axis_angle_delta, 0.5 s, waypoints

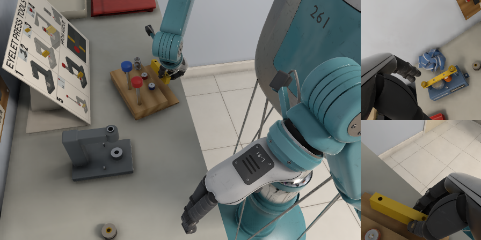R 242 -407 71, 34 -39 -86, -94 -6 -34, 11, tips 15 34 124, 21 60 126, 4 61 125. L 389 129 340, 0 0 -100, -100 0 0, 96, tips 15 12 123, 21 -106 124, 4 -106 125. Base. Camera 535 249 761, -29 -54 -79, -90 44 3

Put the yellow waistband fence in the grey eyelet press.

right position: 1.4 0.7 5.0; rotation: 0.04 0.07 -1.00 14.0; gripper: 0.0; thumb: 0.2 1.6 -0.6; index: -0.1 -1.2 -0.5; middle: 0.0 -0.5 -0.2
base: 0.0 0.0 0.0
